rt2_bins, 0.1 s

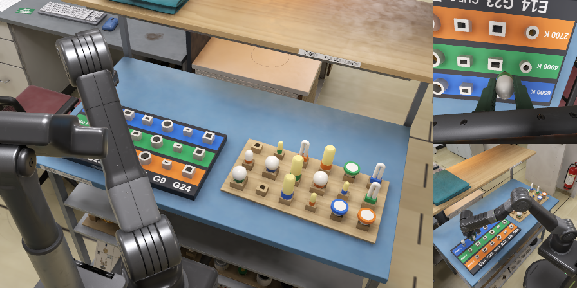R 547 422 1012, 0 0 -100, -18 98 0, 25. Base. Camera -411 -335 1997, 66 25 -71, 36 -93 1

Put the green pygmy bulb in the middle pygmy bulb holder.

0 129 140 126 127 127 155 255 128 128 128
